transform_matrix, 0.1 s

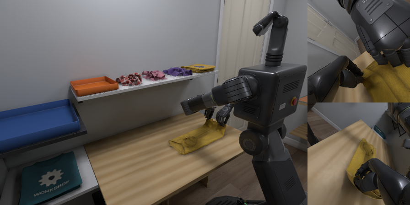R 315 -150 859, 0 0 -100, 3 100 0, 0, tips 16 43 122, 21 57 124, 4 58 125, -13 55 122, -28 56 109. L 457 -148 856, 9 1 -100, -8 100 0, 0, tips 14 -39 125, 20 -53 126, 4 -51 126, -13 -47 121, -28 -49 109. Base. Camera -410 877 1493, 81 -47 -35, -52 -85 -5
right matrix: -0.999 0.035 0.002 0.315 0.035 0.999 -0.001 -0.150 -0.003 -0.001 -1.000 0.859; gripper: 0.000; thumb: 0.016 0.043 0.122; index: 0.021 0.057 0.124; middle: 0.004 0.058 0.125; ring: -0.013 0.055 0.122; little: -0.028 0.056 0.109
left matrix: -0.992 -0.085 0.090 0.457 -0.084 0.996 0.009 -0.148 -0.091 0.001 -0.996 0.856; gripper: 0.000; thumb: 0.014 -0.039 0.125; index: 0.020 -0.053 0.126; middle: 0.004 -0.051 0.126; ring: -0.013 -0.047 0.121; little: -0.028 -0.049 0.109
base: 0.000 0.000 0.000

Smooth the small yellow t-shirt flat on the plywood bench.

right matrix: -0.999 0.034 0.003 0.316 0.034 0.999 0.000 -0.148 -0.003 0.000 -1.000 0.860; thumb: 0.017 0.052 0.118; index: 0.021 0.051 0.122; middle: 0.004 0.055 0.124
left matrix: -0.993 -0.084 0.088 0.457 -0.084 0.996 0.010 -0.146 -0.089 0.003 -0.996 0.858; thumb: 0.017 -0.059 0.117; index: 0.019 -0.040 0.121; middle: 0.005 -0.045 0.123; ring: -0.013 -0.047 0.122
